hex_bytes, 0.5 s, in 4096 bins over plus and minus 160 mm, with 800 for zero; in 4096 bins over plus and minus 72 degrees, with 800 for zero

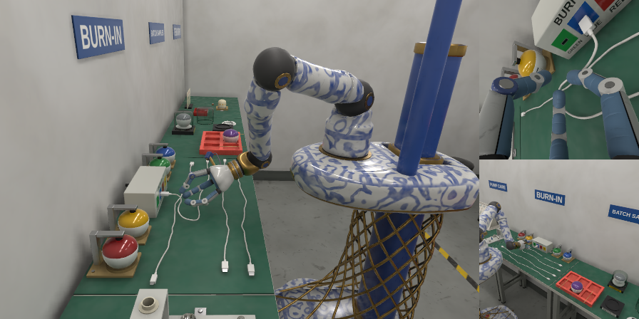R -141 466 863, -87 41 -28, 38 91 16, 24, tips 0 -20 147, 17 10 147, -17 10 147. Base. Camera 535, 1 37 93, 100 -4 0

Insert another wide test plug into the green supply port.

4DE83B7A47BF5FB6F3CEB800800800800800800800800800800800800
